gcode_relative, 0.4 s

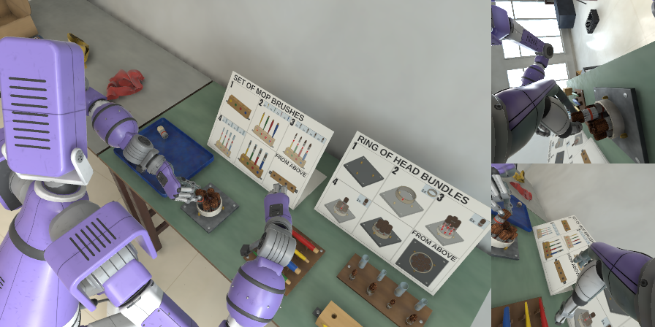R 497 -314 171, 46 10 -88, 59 71 39, 96, tips 15 -12 123, 21 106 124, 4 106 125, -13 107 122. L 411 -64 103, 68 -51 -52, 60 80 0, 9, tips 16 -30 124, 16 -63 125, 7 -45 63, -10 -43 56. Base. Camera 37 -623 1062, 46 43 -78, 69 -72 0

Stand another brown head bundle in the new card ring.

T2 G91 G1 X2.2 Y-1.9 Z-10.2 A0.0 B0.0 C0.0 S0.0
